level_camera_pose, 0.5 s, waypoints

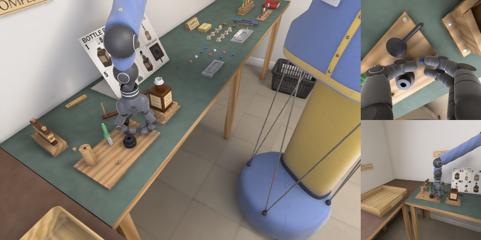R -183 631 599, -1 100 -1, 96 2 26, 14, tips 0 -19 158, 15 17 160, -15 18 160. Base. Camera 651, -2 69 72, 100 3 0
R454658400499600499596502526014t500500500i500500500m500500500 B500500500

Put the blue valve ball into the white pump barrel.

R455660400500600500596500526012t500502500i500498500m500497500
